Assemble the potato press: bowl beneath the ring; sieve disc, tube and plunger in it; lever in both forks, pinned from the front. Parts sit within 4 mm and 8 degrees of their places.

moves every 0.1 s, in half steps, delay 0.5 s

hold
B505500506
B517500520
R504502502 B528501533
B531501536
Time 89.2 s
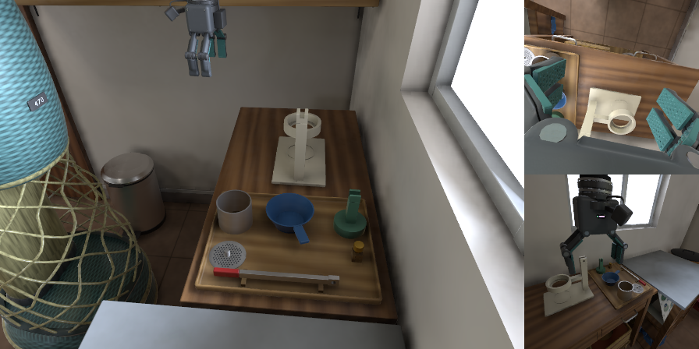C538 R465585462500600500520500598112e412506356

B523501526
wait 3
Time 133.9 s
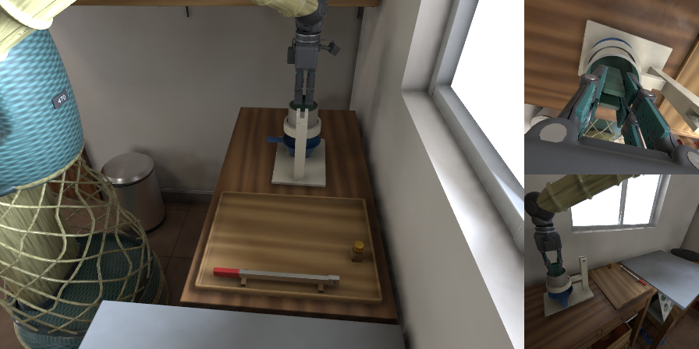C538 R526613478500600500488500401039e445511401

R500440500
R499418490
R496416476500500500503
R497434445
R494464419500498500504e476472437
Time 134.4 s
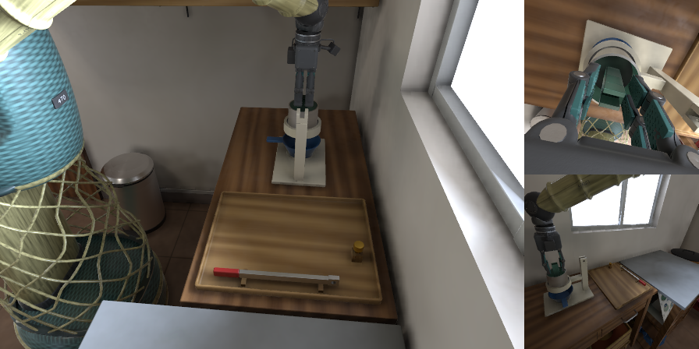C538 R526611478499600500488500401042e444510401

R492494399e477478425
R491514391500500500505e480490420
R493524389e482498420
R492528393e482502422
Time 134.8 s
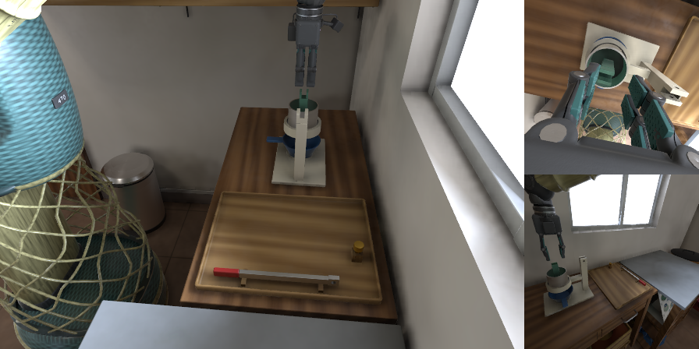C538 R526595472500600500488500401042e439503395

R490532393e483506426
R492534395e483510428
R492538395e483512430
R492540397500500502503e483516432
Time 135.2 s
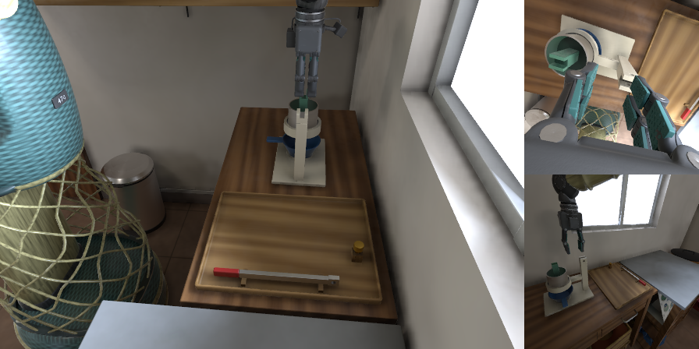C538 R524596449501600500489500401047e434500378

R492544397e482520434
R492546399e482520438
R492550401
R491550403498498500503
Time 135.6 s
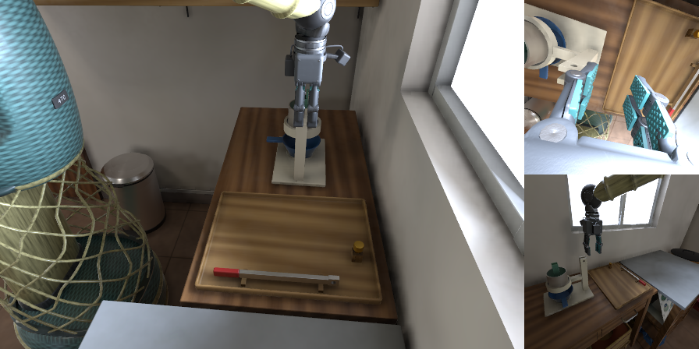C538 R522603426501600500489500401047e430501362

R493552403
R493554405
R491558405
R491558407500500500500
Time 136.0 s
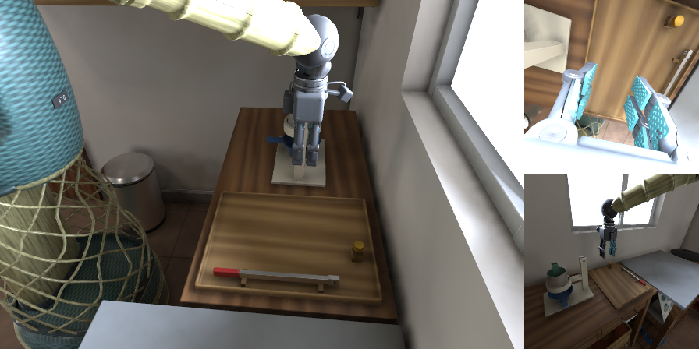C538 R520614403500600500489500401050e426506347

R493558409
R494556415500500498503
R495546433
R497530453
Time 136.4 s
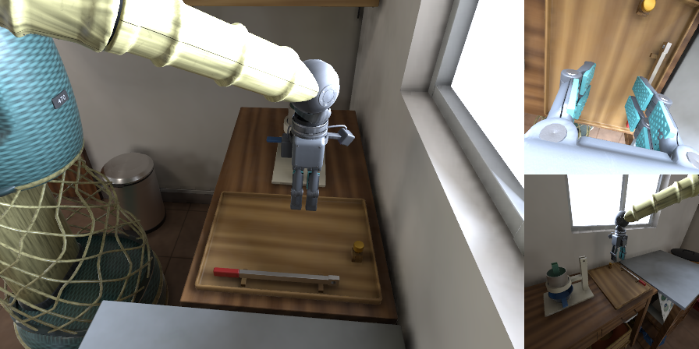C538 R519626382500600500490500401053e423513335

R498514478
hold
hold
hold
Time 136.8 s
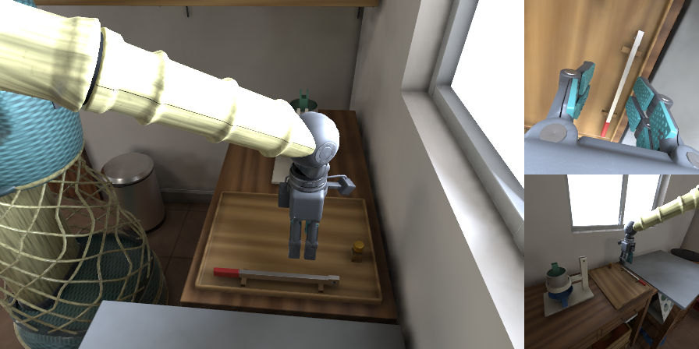C538 R517638364500600501490501401056e420521325

hold
hold
R500516500500500502488
R500536500500498502471e517514510
R502554500
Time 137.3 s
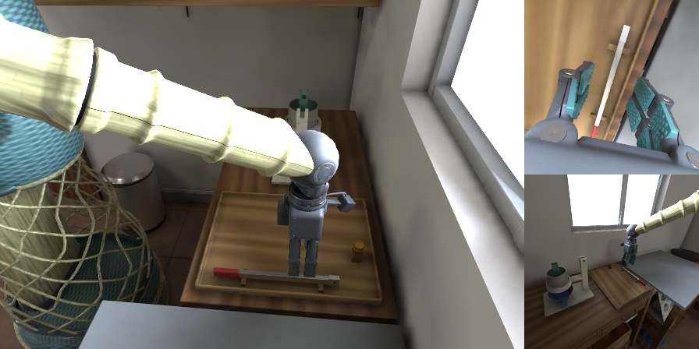C538 R517640361500600500490500401056e419522324

R502556500500498498491
R500550500
R500540500
R500526502
R502510502498500500500
